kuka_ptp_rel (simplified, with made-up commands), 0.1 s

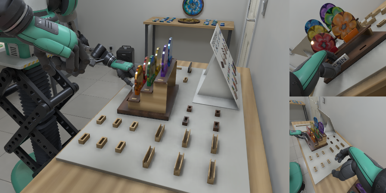R joints 87 68 -62 62 117 -91 -30, 505 -427 317, -24 31 -92, 82 58 -1, 32, tips 15 23 125, 24 71 125, 6 70 125, -10 40 66, -21 39 60. L joints -1 27 -34 123 -25 -56 49, 452 104 42, 41 0 -91, -91 4 -41, 15, tips 18 -50 120, 21 -81 126, 4 -79 126, -10 -40 66, -22 -39 59. Torso joints 287. Base. Camera 825 -826 501, -28 84 -46, 95 32 1

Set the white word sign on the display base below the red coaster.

R: GRIP(32.8)
L: GRIP(14.9)
L: SET_thumb({thumb_x 0.9, thumb_y -4.4, thumb_z -2.3})
L: SET_index({index_x 0.0, index_y 1.7, index_z 0.0})
L: SET_middle({middle_x 0.0, middle_y 1.1, middle_z 0.0})
